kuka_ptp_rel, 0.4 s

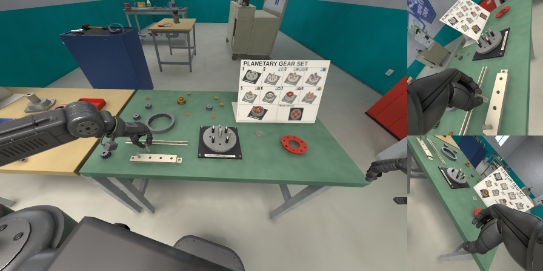R joints 57 111 -47 132 114 -55 -12, 352 -340 191, 0 0 -100, 82 58 0, 40, tips 13 13 105, 18 66 105, 3 65 105, -10 66 102, -23 68 92. L joints 80 101 -83 137 82 -51 12, 373 314 102, 0 0 -100, -89 45 0, 3, tips 13 -31 104, 20 -48 105, 5 -45 105, -8 -34 52, -18 -33 47. Torso joints 645. Base. Head 16 47. Camera 127 22 495, 65 18 -74, 27 -96 0

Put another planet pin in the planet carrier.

R: PTP_REL {A1 0.04, A2 0.06, A3 -0.02, A4 0.04, A5 0.04, A6 0.02, A7 -0.02}
R: GRIP(40.0)
L: PTP_REL {A1 1.70, A2 -17.26, A3 5.56, A4 -0.39, A5 -6.87, A6 -10.75, A7 18.74}
L: GRIP(0.0)
L: SET_thumb({thumb_x -0.1, thumb_y -1.1, thumb_z 0.4})
L: SET_index({index_x -0.4, index_y 1.4, index_z -0.1})
L: SET_ring({ring_x -0.9, ring_y -0.9, ring_z -0.9})
L: SET_little({little_x -0.1, little_y -1.0, little_z -0.9})
